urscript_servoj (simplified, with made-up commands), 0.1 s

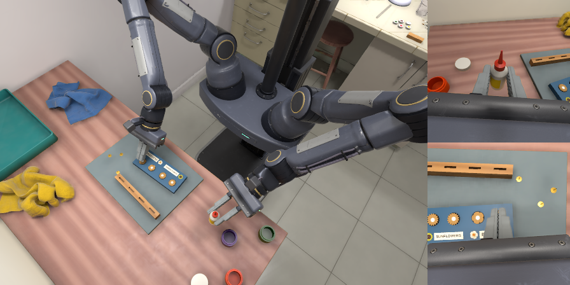R joints 21 39 40 116 82 -39 79, 518 -132 62, 54 7 -84, 13 -99 0, 1. L joints 42 26 40 131 -1 -31 139, 517 193 138, 86 -25 -44, -28 -96 0, 26. Torso joints 483. Base. Camera 681 280 841, -41 -30 -86, -66 75 5
right: servoj([0.3615, 0.6884, 0.6900, 2.0311, 1.4241, -0.6884, 1.3722])
right: rq_move(254)
left: servoj([0.7395, 0.4614, 0.7010, 2.2938, -0.0219, -0.5327, 2.4252])
left: rq_move(196)
set_torso([0.483])
set_base([0.000, 0.000, 0.0000])

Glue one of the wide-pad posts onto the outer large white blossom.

right: servoj([0.3594, 0.7087, 0.6777, 2.0302, 1.3896, -0.6864, 1.3973])
right: rq_move(243)
left: rq_move(202)
set_base([0.000, 0.000, 0.0001])
